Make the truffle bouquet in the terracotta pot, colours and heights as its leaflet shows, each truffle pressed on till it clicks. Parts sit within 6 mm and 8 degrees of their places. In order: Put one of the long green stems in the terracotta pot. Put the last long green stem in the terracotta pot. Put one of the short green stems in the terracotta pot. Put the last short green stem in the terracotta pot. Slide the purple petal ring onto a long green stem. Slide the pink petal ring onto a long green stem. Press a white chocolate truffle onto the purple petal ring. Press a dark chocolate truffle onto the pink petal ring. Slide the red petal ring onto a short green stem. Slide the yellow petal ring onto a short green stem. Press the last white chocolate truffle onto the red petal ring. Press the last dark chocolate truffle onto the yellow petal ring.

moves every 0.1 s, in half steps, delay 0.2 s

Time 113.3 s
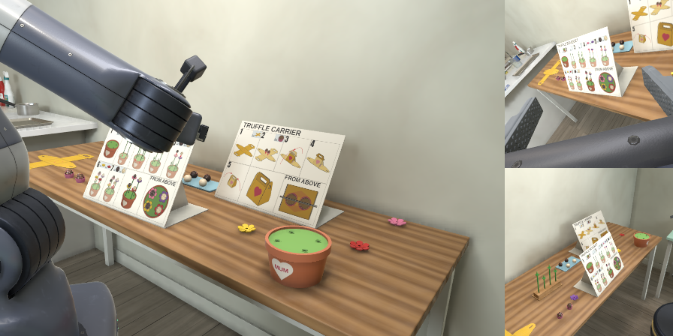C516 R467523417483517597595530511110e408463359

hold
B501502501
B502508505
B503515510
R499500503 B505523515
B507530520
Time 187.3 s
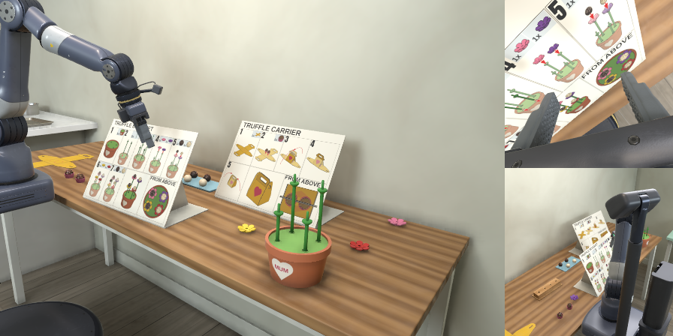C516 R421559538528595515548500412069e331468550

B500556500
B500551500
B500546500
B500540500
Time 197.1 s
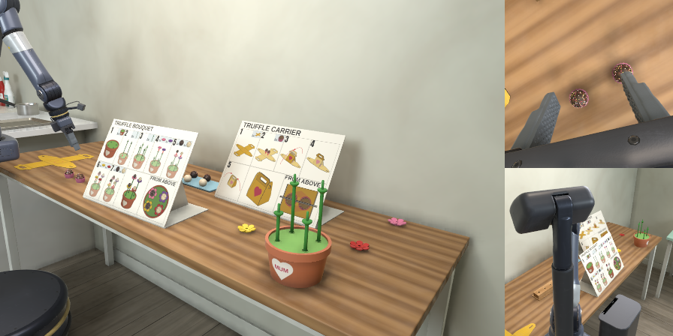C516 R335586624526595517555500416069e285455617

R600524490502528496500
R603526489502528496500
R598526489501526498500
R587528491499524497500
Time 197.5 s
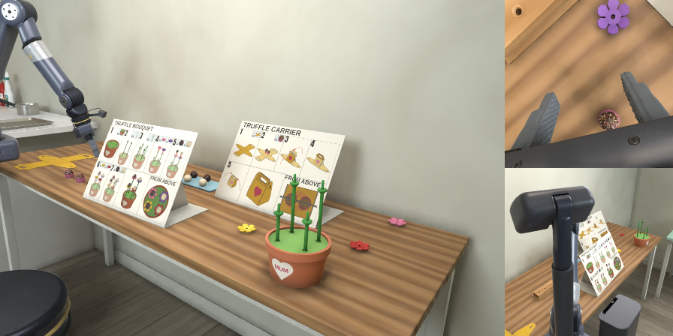C516 R357591622530595512536500407069e298464617

R572530493499520497500
R546530496501512498500
R519528498501506498500
R505518498
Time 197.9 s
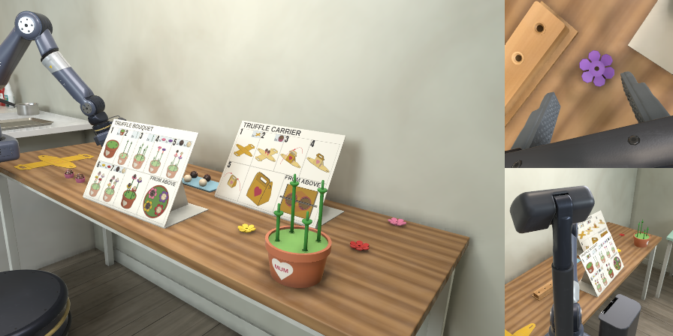C516 R375598620532594507520500402069e308474617

R500504500
hold
hold
hold
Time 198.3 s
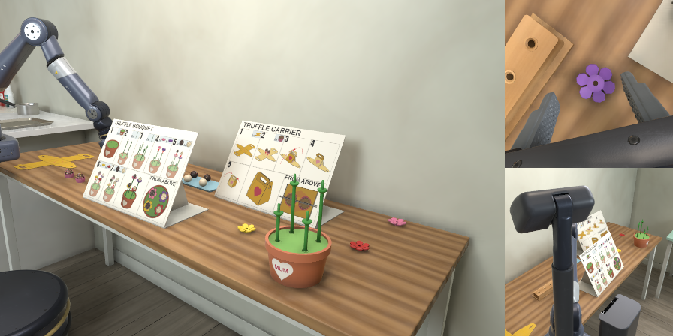C516 R377601620533594506519500402069e310476617

hold
hold
R496498500
hold
R498498499
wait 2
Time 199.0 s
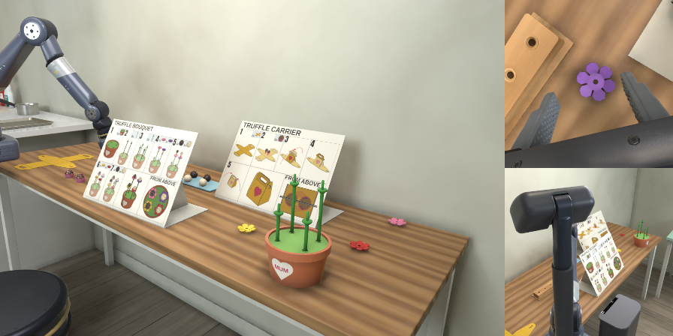C516 R377601620533594506519500402069e310475617

R498482499
R496462498
R494434495
R486414487
R475416473
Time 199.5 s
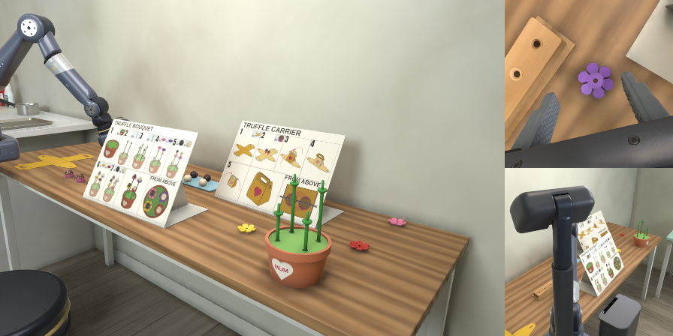C516 R376593619533594506519500402069e305470617

R463428456
R450446438
R439464429
R435488422
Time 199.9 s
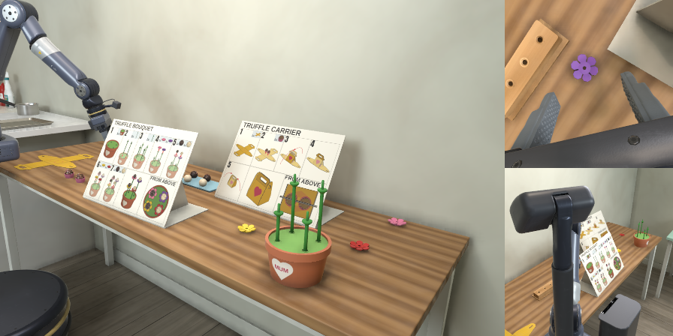C516 R369577610533594506519500402069e292459613

R440508427
R455518445
R472516466
R485508484
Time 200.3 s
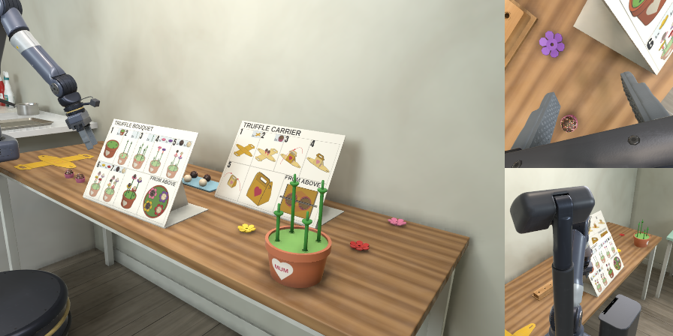C516 R356577595533594507519501402069e286456606

R495502496
hold
hold
hold
hold
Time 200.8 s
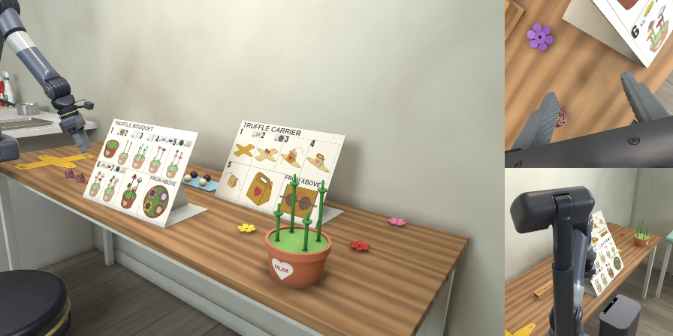C516 R354579593533594507519500402069e285456605

B497503500
B488511500
B477522500
B469531499
B465534499
